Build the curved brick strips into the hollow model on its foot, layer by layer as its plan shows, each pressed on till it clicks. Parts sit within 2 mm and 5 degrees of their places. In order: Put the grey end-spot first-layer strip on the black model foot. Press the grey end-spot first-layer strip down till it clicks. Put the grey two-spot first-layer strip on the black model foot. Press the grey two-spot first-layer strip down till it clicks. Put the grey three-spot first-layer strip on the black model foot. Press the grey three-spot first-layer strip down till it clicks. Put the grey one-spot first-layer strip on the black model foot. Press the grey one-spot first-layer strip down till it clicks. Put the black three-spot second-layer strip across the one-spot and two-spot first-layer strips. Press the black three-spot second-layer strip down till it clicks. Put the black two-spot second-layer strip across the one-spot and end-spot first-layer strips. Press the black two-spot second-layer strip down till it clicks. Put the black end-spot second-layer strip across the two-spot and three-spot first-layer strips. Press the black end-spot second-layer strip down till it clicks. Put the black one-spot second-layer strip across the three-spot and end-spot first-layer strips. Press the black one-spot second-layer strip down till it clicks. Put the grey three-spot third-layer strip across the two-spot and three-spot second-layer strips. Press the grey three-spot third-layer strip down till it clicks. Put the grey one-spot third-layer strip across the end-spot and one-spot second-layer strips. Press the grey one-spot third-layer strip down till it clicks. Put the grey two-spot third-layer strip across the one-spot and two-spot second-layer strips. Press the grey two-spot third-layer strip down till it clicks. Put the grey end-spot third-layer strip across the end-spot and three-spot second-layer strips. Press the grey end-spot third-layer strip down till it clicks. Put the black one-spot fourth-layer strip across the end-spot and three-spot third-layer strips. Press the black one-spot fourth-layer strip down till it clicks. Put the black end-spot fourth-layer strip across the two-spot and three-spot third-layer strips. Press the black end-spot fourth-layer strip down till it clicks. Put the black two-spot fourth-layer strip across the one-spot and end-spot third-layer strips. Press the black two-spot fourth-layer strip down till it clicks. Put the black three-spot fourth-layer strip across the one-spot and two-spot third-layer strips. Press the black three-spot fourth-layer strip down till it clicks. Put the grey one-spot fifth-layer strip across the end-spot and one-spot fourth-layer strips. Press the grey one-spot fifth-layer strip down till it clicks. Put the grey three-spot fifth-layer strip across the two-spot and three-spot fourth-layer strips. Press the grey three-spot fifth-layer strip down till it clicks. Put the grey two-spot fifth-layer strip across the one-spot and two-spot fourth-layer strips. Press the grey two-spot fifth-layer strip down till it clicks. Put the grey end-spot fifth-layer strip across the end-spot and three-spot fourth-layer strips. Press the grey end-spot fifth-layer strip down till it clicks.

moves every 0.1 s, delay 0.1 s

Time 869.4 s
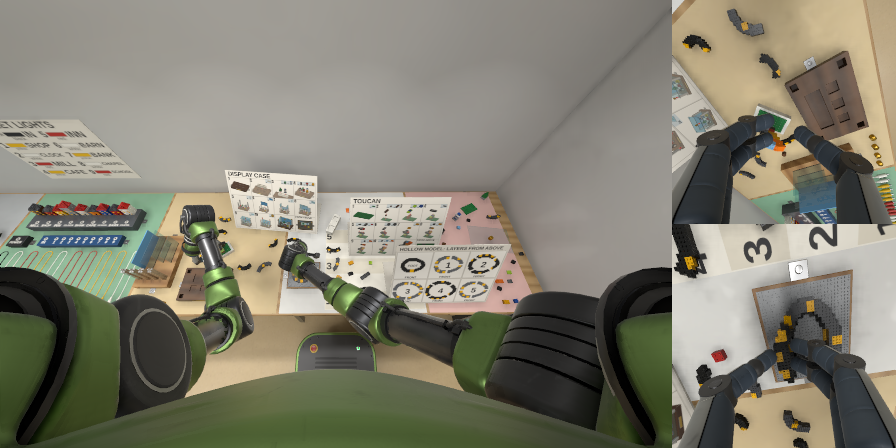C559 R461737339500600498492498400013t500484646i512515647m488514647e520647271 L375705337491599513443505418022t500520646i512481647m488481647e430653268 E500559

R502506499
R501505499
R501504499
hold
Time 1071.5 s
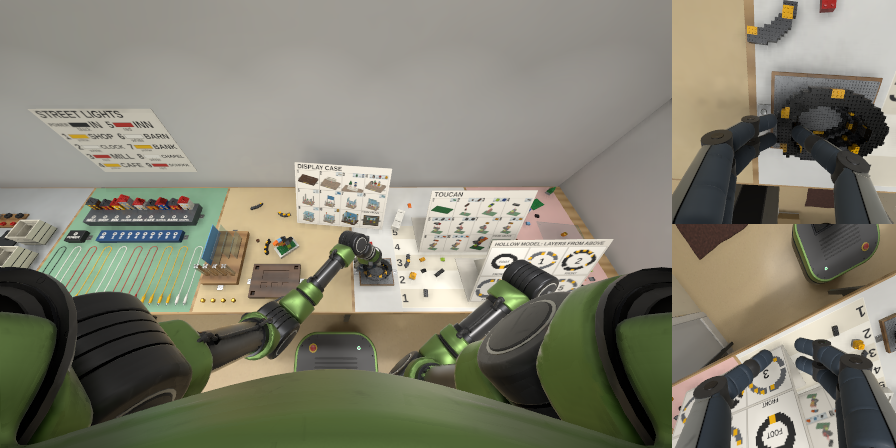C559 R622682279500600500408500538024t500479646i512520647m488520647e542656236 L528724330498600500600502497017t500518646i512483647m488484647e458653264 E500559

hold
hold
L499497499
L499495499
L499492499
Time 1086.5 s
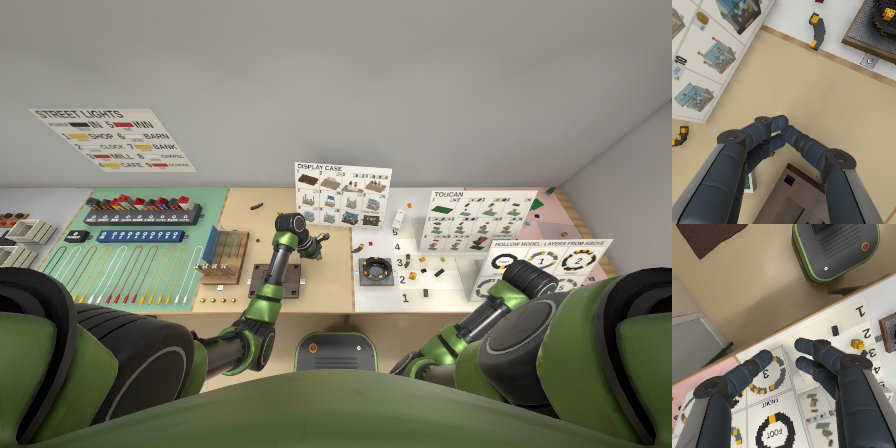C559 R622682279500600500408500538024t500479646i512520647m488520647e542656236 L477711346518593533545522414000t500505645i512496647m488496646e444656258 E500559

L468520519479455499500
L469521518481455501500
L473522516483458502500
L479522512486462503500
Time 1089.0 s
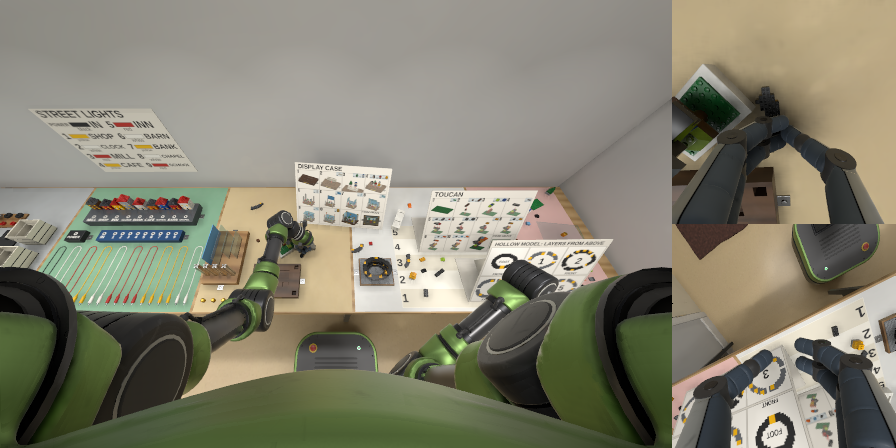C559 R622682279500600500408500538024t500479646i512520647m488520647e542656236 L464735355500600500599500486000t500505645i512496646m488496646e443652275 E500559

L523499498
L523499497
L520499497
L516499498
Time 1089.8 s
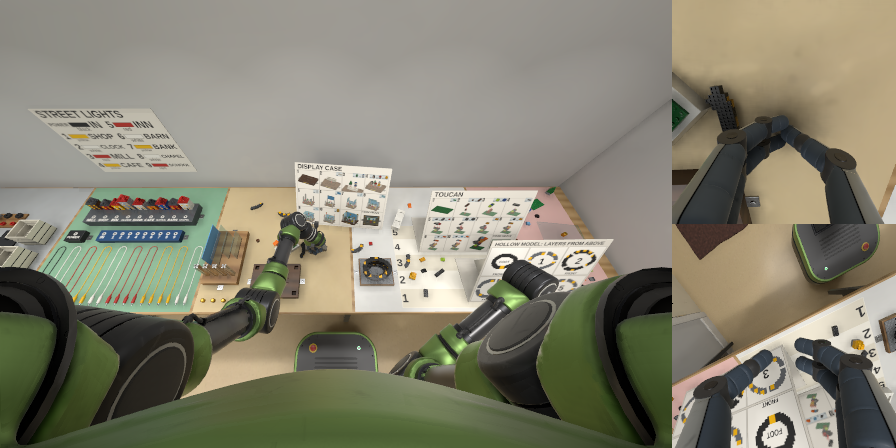C559 R622682279500600500408500538024t500479646i512520647m488520647e542656236 L476735354500600500599500486000t500505645i512496646m488496646e446652275 E500559

L500490499
L499488499
L500487499
L500488498
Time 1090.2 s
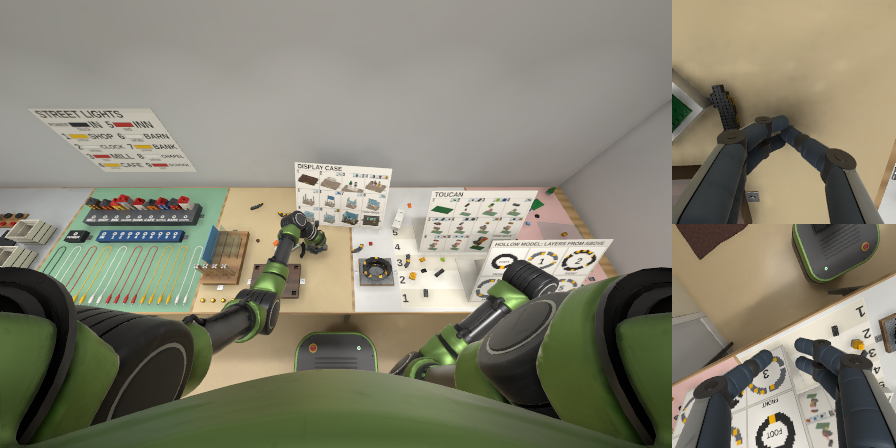C559 R622682279500600500408500538024t500479646i512520647m488520647e542656236 L476733354500600501599500486000t500505645i512496646m488496646e446652274 E500559

L500491499
hold
hold
hold
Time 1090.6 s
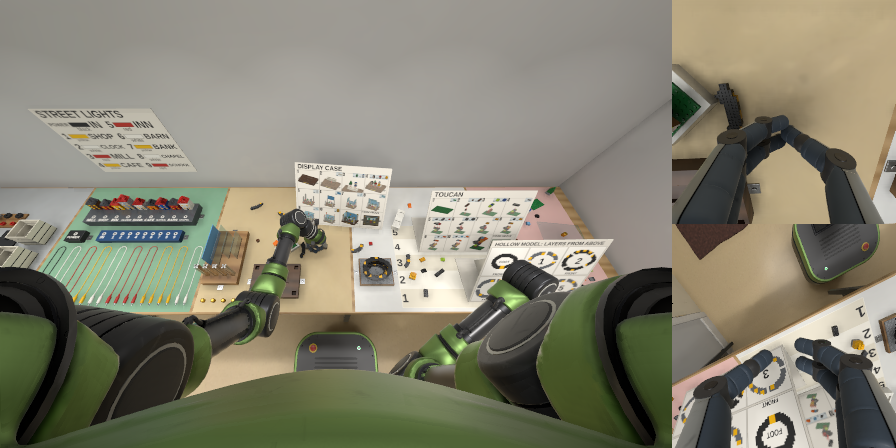C559 R622682279500600500408500538024t500479646i512520647m488520647e542656236 L476730354500600501599500486000t500505645i512496646m488496646e446652273 E500559

L498500499
L489500499
L478501500
L467501501
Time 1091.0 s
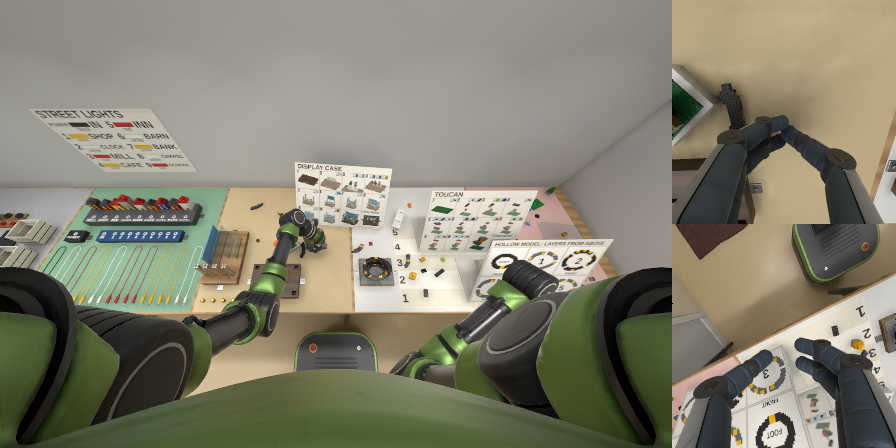C559 R622682279500600500408500538024t500479646i512520647m488520647e542656236 L475730354500600501599500486000t500505645i512496646m488496646e446652273 E500559

L462502502
L465504502
L473506501
L484508500500501501500
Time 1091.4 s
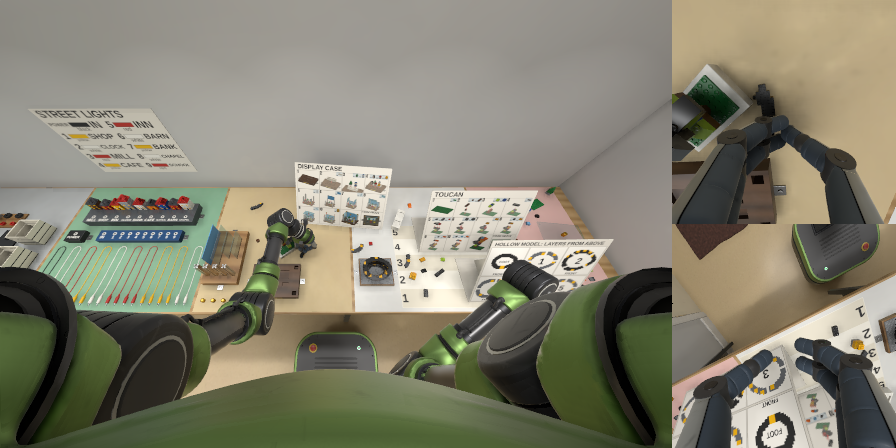C559 R622682279500600500408500538024t500479646i512520647m488520647e542656236 L464731355500600500599500486000t500505645i512496646m488496646e443652273 E500559

L492511499
L497511499
L499510500500500500500
L500507500
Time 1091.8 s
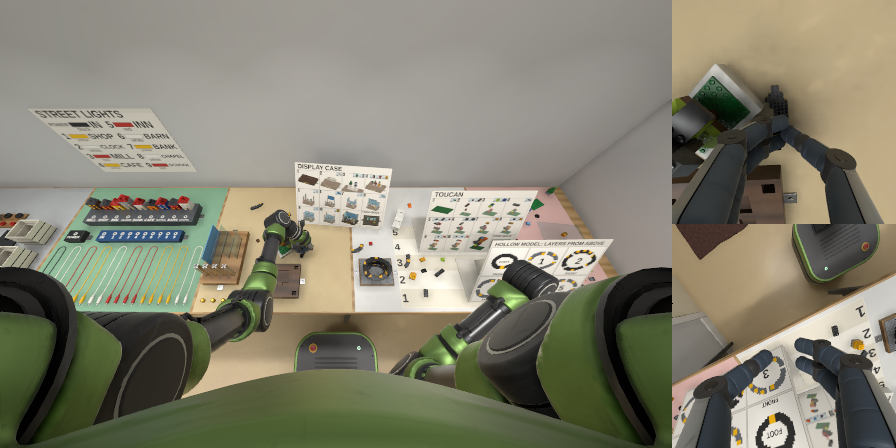C559 R622682279500600500408500538024t500479646i512520647m488520647e542656236 L460734355500600500599500485000t500505645i512497646m488496646e442652275 E500559

L500506500
L500506499t500497499i500502499m500502500
hold
hold
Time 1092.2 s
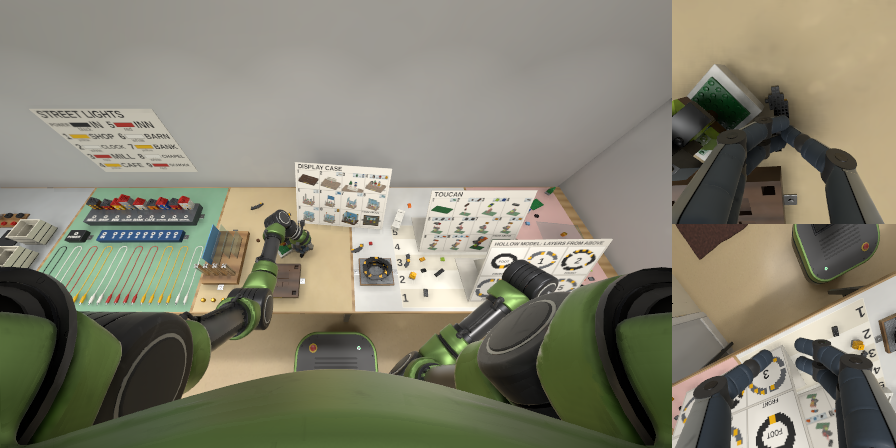C559 R622682280500600500408500538024t500479646i512520647m488520647e542656237 L460734356500600500599500485000t500505645i512497646m488497645e442652277 E500559

L502506499
L505506499
L509506498
L513506498
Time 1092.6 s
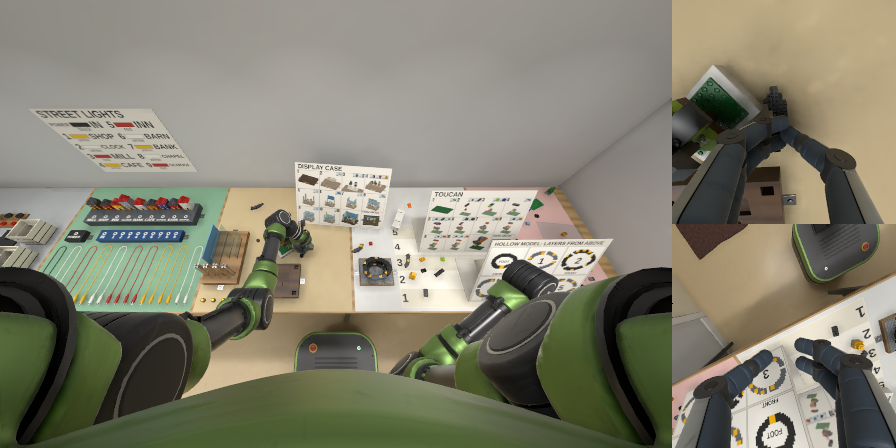C559 R622682280500600500408500538024t500479646i512520647m488520647e542656237 L461734356500600500599500485000t500505644i512497646m488497645e442652277 E500559

L517506497t500497499
L521505496
L522500498
L522498497
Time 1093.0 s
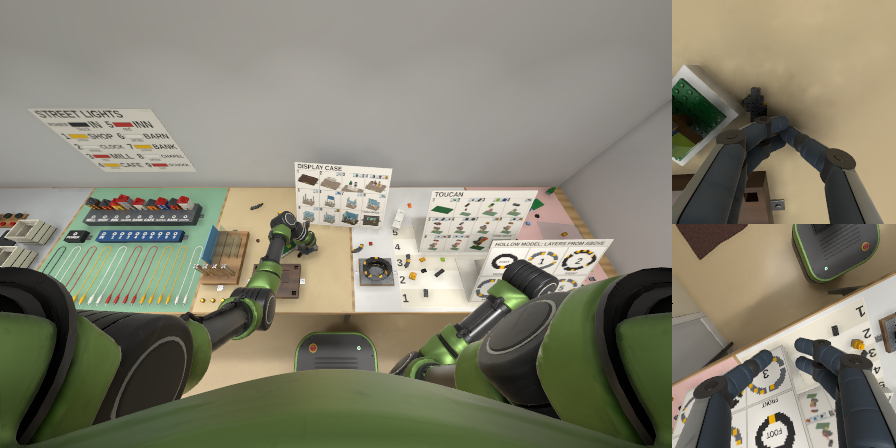C559 R622681279500600500408500538024t500479646i512520647m488520647e542656236 L467736354500600500599500485000t500505645i512496646m488496646e444651276 E500559

L520498497
L517499497
L513499498t500498499m500501499
L509499499
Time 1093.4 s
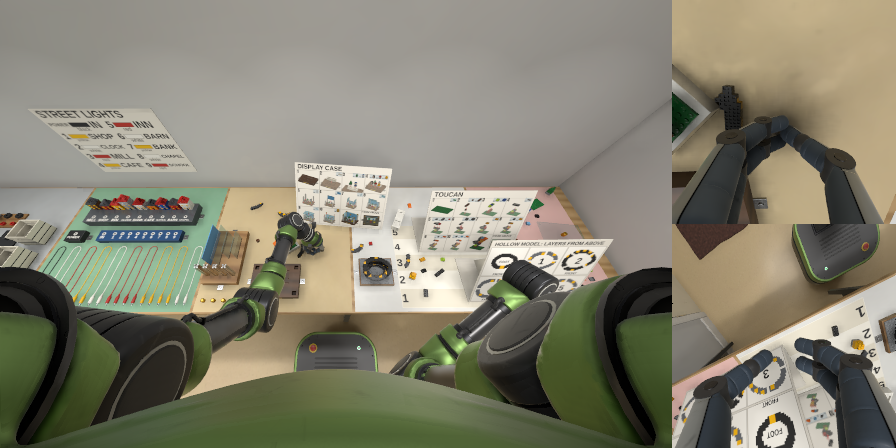C559 R622681279500600500408500538024t500479646i512520647m488520647e542656236 L473736354500600500599500485000t500505645i512496646m488496646e446652276 E500559

L505496500
L502493499i500502500
L500488499
L500485499
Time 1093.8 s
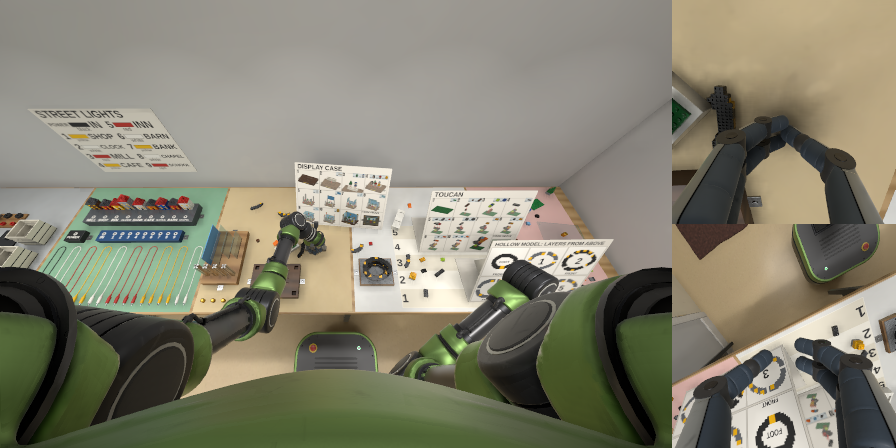C559 R622682279500600500408500538024t500479646i512520647m488520647e542656236 L475735354500600500599500485000t500505645i512496646m488496646e446652275 E500559

L499484499
L499485499
L499489499
hold
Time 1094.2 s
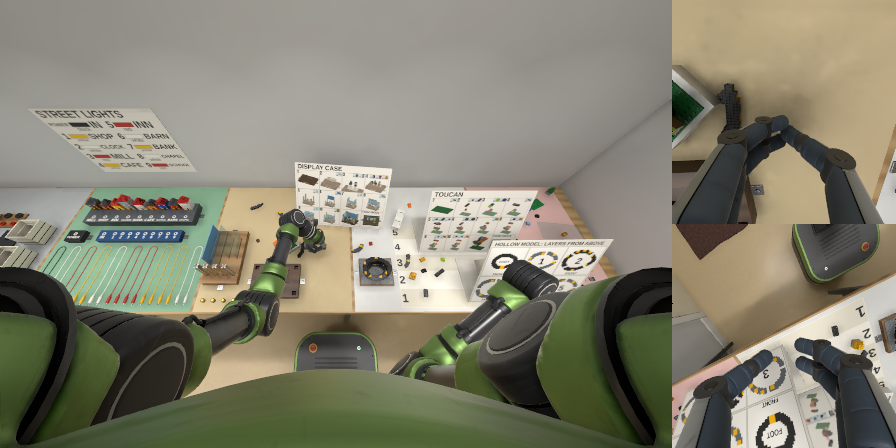C559 R622682279500600500408500538024t500479646i512520647m488520647e542656236 L475730354500600500599500485000t500505645i512496647m488496646e446652274 E500559

hold
hold
L500500499
hold
L501500499
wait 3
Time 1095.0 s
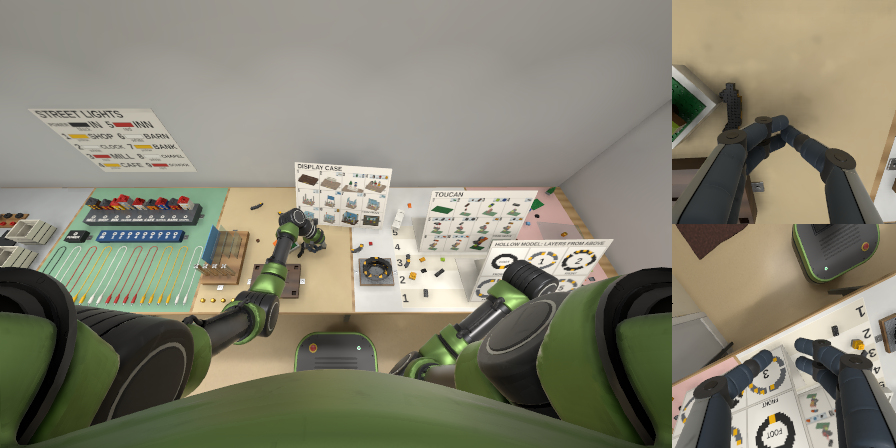C559 R622682279500600500408500538024t500479646i512520647m488520647e542656236 L475729354500600500599500485000t500505645i512496647m488496646e446652273 E500559

Lt500499500i500501499m500501500
Lt500515505i500486504m500485505
Lt500540508i500463507m500454507
Lt500561503i500441503m500445504
Lt500554496m500446496
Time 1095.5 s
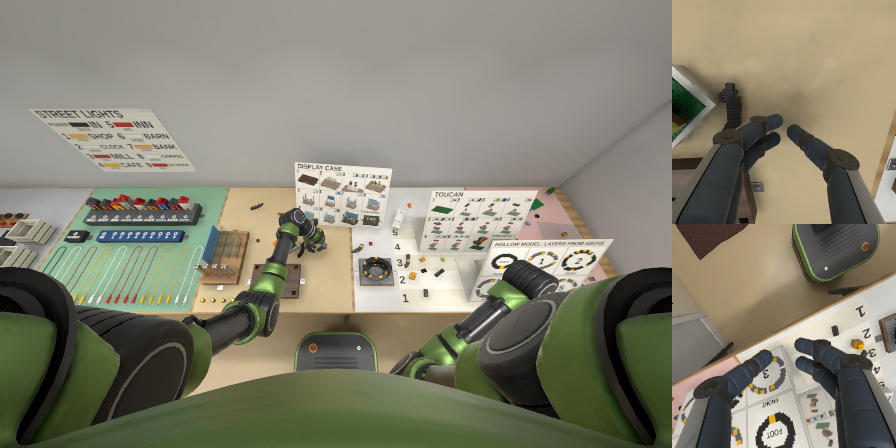C559 R622682279500600500408500538024t500479646i512520647m488520647e542656236 L475729354500600500599500485020t500519650i512484651m488481651e446652273 E500559

Li500469496
Lt500516494i500480494m500481494
Lm500492497
Lt500503499
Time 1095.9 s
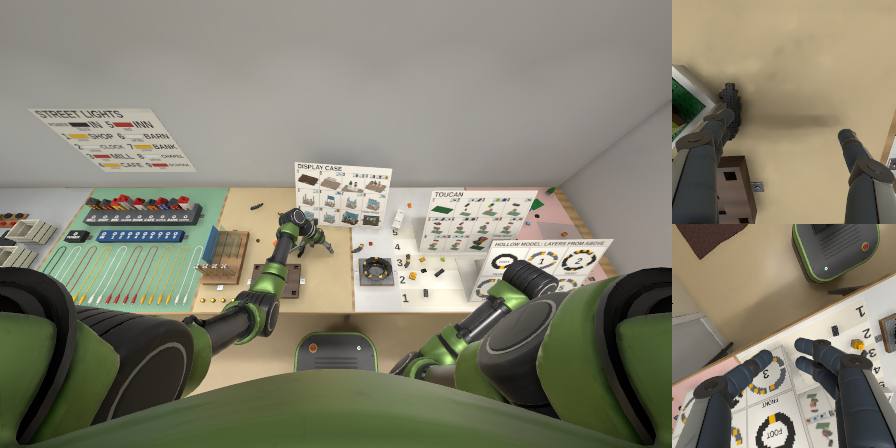C559 R622682279500600500408500538024t500479646i512520647m488520647e542656236 L475729354500600500599500485123t500572646i512434650m488429648e446652273 E500559

L499500499500501500500
L496501493500506500500
L492502487500512500500
L488503481500517500500
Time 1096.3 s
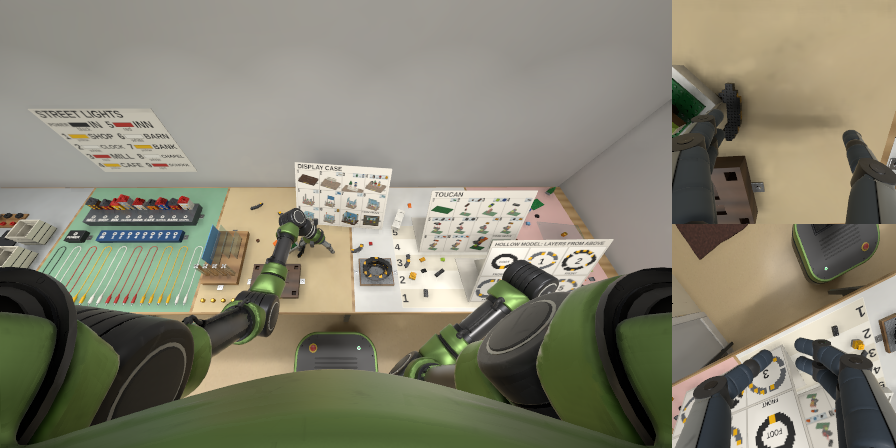C559 R622682279500600500408500538024t500479646i512520647m488520647e542656236 L475729354500600500599500483126t500575645i512427647m488426647e446652273 E500559

L487504480500520500500
L487504481500519500500
L489503484500516500500
L493502489500510500500
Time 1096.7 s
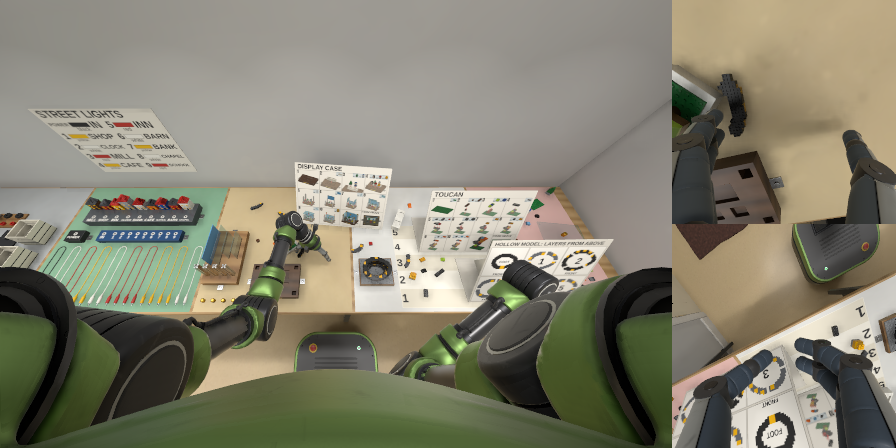C559 R622682279500600500408500538024t500479646i512520647m488520647e542656236 L471731348500600501593500464126t500575645i512427647m488426647e445653271 E500559

hold
hold
hold
L498505499
